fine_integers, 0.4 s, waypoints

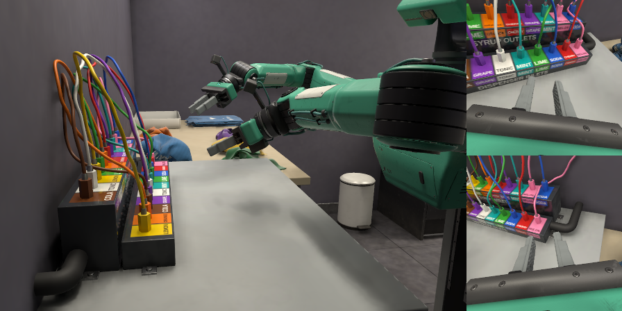R 632 -324 186, 78 41 -48, 47 -88 0, 29. L 612 -15 134, 78 -41 -47, -47 -89 0, 29. Base. Camera 727 880 335, -16 -96 -23, -99 17 0
63244,-32392,18643,-24311,-6123,-14497,2949,61224,-1499,13380,24298,-6001,14542,2949,0,0,0

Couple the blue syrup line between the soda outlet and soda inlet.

done
